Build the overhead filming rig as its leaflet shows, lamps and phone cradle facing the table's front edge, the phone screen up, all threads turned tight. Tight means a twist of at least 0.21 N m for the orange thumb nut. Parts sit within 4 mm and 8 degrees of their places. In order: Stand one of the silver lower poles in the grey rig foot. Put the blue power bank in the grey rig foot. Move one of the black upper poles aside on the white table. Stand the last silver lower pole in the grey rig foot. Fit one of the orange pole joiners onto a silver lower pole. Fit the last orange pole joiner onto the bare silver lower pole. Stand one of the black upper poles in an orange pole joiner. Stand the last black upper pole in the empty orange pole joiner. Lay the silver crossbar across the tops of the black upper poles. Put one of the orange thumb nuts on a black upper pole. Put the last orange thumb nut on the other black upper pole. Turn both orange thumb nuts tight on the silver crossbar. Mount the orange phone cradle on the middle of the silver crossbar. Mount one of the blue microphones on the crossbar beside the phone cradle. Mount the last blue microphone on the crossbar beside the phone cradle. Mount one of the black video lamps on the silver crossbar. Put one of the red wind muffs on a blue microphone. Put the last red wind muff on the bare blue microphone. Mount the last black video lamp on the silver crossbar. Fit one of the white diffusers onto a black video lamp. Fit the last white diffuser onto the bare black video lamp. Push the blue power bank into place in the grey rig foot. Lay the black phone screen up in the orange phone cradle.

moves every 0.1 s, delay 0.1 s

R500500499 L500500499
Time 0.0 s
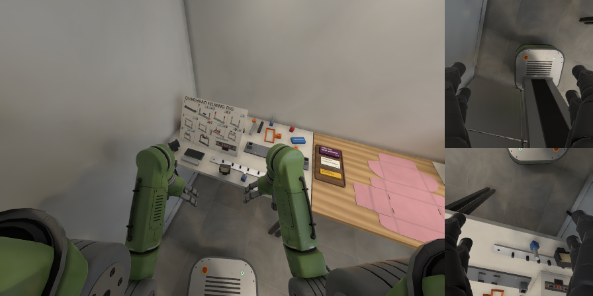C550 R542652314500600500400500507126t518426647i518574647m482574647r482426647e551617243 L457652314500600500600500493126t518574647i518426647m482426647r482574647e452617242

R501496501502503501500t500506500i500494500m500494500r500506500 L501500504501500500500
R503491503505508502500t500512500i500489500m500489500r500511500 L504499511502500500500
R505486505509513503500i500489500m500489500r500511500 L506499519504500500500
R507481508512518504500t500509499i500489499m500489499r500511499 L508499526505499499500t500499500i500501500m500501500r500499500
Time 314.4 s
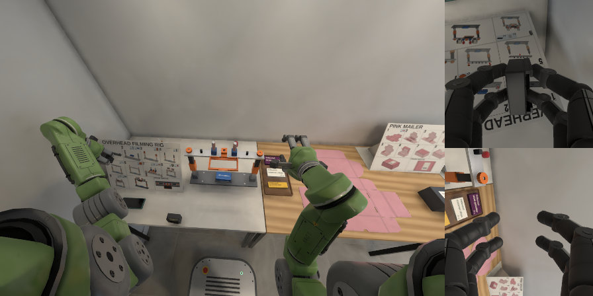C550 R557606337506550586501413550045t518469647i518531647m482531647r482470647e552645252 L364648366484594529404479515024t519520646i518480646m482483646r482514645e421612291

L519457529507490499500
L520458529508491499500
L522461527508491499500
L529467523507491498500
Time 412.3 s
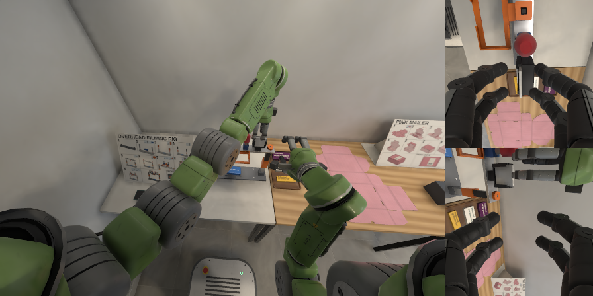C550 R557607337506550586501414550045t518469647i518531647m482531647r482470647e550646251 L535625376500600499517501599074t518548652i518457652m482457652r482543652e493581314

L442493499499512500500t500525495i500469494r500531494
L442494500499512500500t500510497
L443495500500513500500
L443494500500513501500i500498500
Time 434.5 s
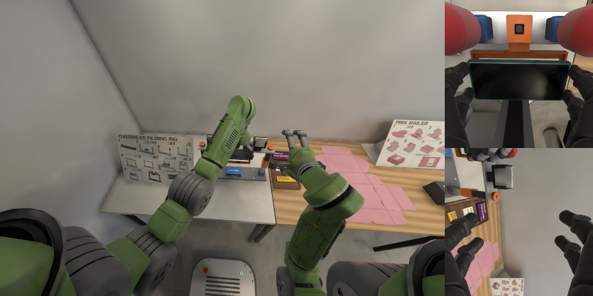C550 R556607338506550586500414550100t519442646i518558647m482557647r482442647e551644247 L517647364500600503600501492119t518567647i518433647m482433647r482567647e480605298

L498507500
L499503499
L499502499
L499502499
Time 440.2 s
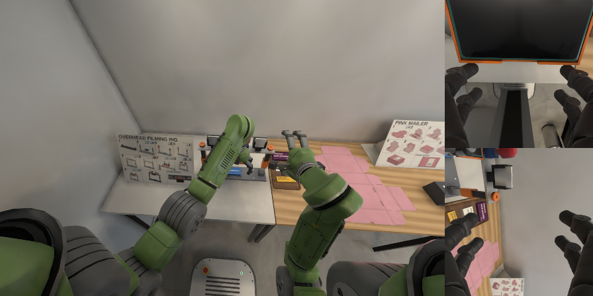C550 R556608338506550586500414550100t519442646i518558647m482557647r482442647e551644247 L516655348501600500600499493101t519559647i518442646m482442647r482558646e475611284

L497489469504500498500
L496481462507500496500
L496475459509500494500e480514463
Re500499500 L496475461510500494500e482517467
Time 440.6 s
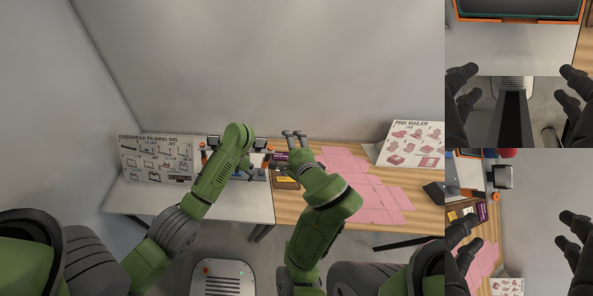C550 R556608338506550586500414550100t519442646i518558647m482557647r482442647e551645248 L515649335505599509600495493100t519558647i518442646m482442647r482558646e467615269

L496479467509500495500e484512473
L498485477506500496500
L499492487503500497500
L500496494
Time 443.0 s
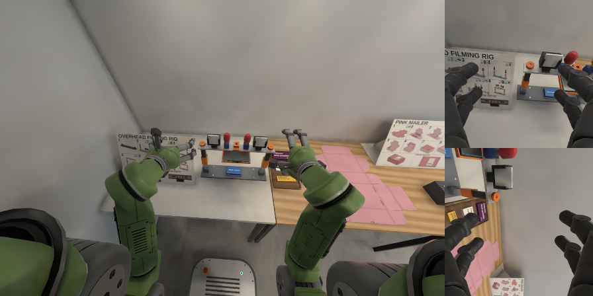C550 R557607338506550586500413550100t519442646i518558647m482557647r482442647e551643248 L460608343506551586600494496100t519558647i518442646m482442647r482558646e452634240

L499499500501500500500
hold
hold
hold
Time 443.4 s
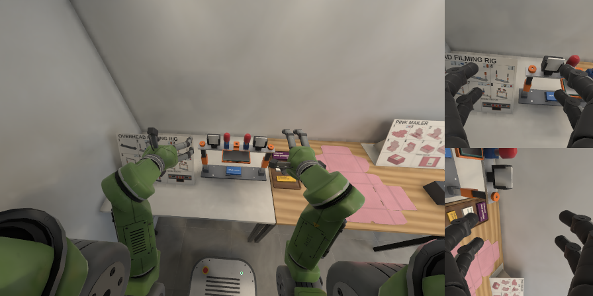C550 R557607338506550586500413550100t519442646i518558647m482557647r482442647e551643248 L459607344506550586600494496100t519558647i518442646m482442647r482558646e452635240

hold
L500500499
hold
hold
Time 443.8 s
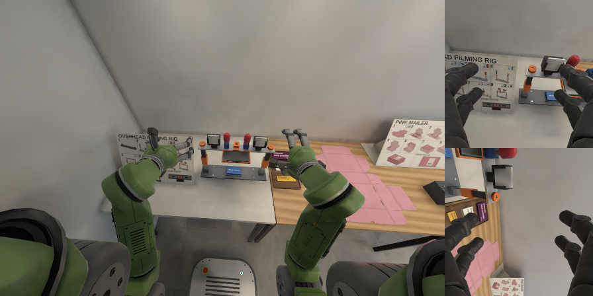C550 R557607338506550586500413550100t519442646i518558647m482557647r482442647e551643248 L459607344506550586600494496100t519558647i518442646m482442647r482558646e452635240

hold
hold
hold
hold
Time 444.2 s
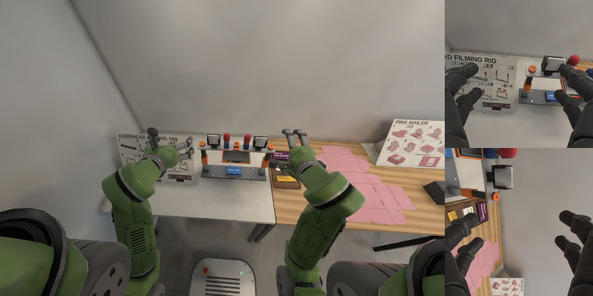C550 R557607338506550586500413550100t519442646i518558647m482557647r482442647e551643248 L459607344506550586600494496100t519558647i518442646m482442647r482558646e452635240

done
